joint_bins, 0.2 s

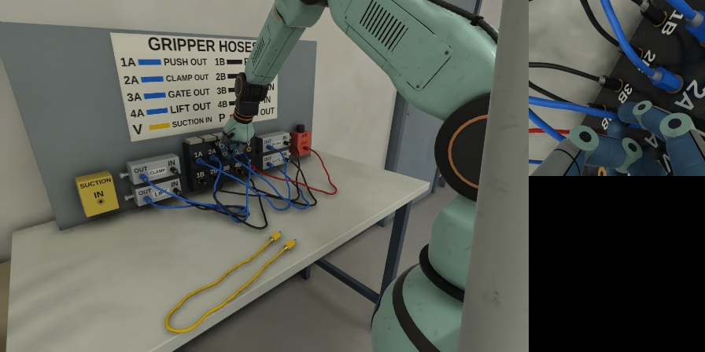R joints 6 40 84 11 22 -16, 672 -63 131, 45 1 -89, 89 0 45, 16, tips 0 28 101, 9 5 147, -9 5 147. Torso joints 282. Base. Camera -83 405 413, 72 -58 -37, -63 -78 -1

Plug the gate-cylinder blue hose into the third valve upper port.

128 127 131 129 126 127 9 128 128 127 126 129 128 131 129 128 128 128 128 128
